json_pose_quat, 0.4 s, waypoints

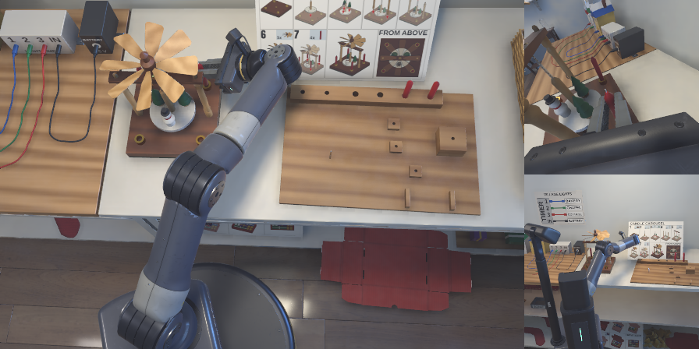R 587 -254 114, 47 78 -41, 86 -51 0, 12. Base. Camera -93 -292 1156, 34 -3 -94, -27 -96 -7
{"arm": {"position": [0.587, -0.254, 0.114], "rotation": [0.268, -0.730, -0.416, -0.472], "gripper": 0.012}, "base": [0.000, 0.000, 0.000]}

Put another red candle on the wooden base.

{"arm": {"position": [0.587, -0.254, 0.106], "gripper": 0.007}}
